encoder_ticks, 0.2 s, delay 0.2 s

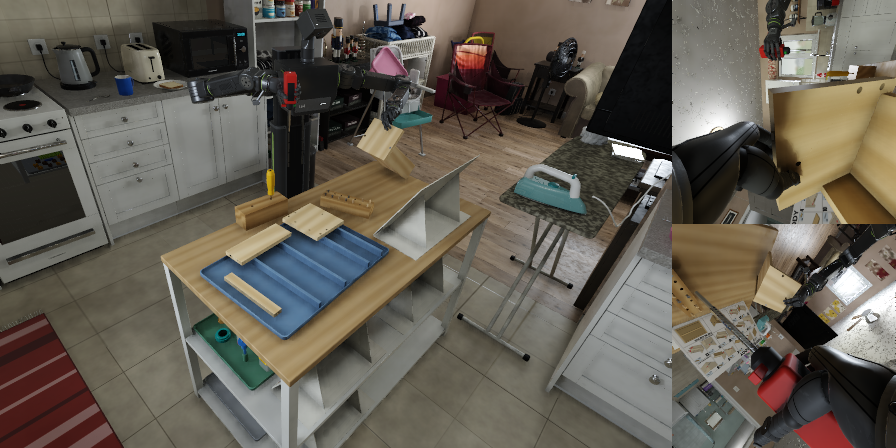R joints 130 96 -108 127 -66 26 75, 488 -287 1217, 100 5 -4, -5 99 -10, 32, tips 13 -3 105, 21 44 100, 4 38 100, -12 40 99, -24 48 90. L joints 70 71 -79 123 -20 -5 61, 539 147 1052, 81 -30 -50, -7 80 -59, 8, tips 15 -29 104, 21 -50 105, 6 -50 104, -9 -36 47, -18 -35 43. Torso joints 692. Base. Camera 1744 -946 1646, -67 47 -57, 53 84 7
3531,3137,825,3493,1297,2347,2896,32,13,-3,105,21,44,100,4,38,100,-12,40,99,-24,48,90,2846,2861,1148,3447,1820,1990,2744,8,15,-29,104,21,-50,105,6,-50,104,-9,-36,47,-18,-35,43,692,0,0,2048

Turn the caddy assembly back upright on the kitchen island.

3531,3136,826,3493,1294,2350,2900,17,10,23,108,16,32,93,5,31,95,-9,32,93,-20,42,87,2797,2875,1180,3446,1799,1972,2747,0,20,-71,76,15,-25,92,4,-31,93,-9,-36,47,-18,-35,43,692,0,0,2048
